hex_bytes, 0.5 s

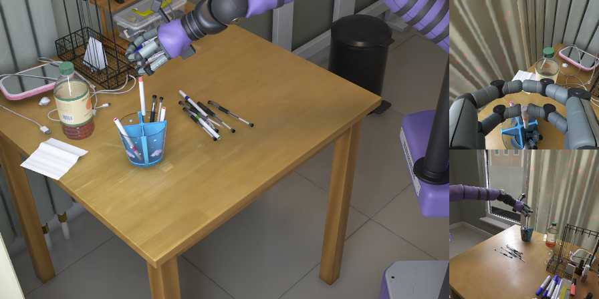R -219 797 1222, -86 50 -3, 2 10 99, 0, tips 18 -8 130, 18 5 130, -18 11 131, -18 -10 131. Camera 1049, -1 65 76, 100 2 0

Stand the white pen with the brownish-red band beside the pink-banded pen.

74246D91174B7E7566FEC800800800800800800800800800800800800
